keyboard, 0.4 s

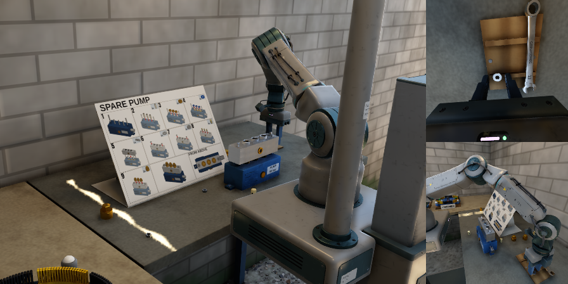R 253 552 1626, 1 100 0, -71 1 71, 33. Base. Camera 587, 1 33 94, 100 -4 0

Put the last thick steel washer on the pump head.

> f7 w1
